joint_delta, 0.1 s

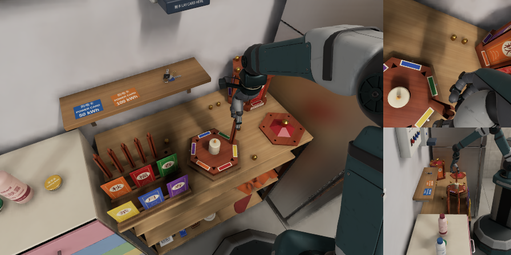R joints 66 23 104 51 15, 266 -405 159, -8 57 -82, 13 -81 -58, 17, tips 15 37 125, 23 70 97, 4 69 103. Torso joints 576. Base. Camera 317 54 730, 13 -58 -80, -98 -20 -1

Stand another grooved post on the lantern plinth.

R500477481542500501t500500500i500500500m500500500 B500500500
